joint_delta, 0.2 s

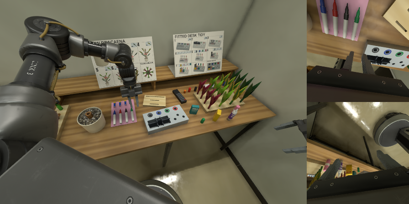R joints 97 54 -109 67 -72 33 16, 559 -453 132, 0 42 -91, -100 0 0, 110. L joints 110 40 -125 101 -63 27 7, 480 294 140, -23 -19 -96, 60 -80 1, 26. Torso joints 672. Base. Head 22 47. Camera 124 29 628, 63 25 -73, 37 -93 0

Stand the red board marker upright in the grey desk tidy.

R499499500498501500499500 L484542475396439575329504 T501 B500500500 E500500
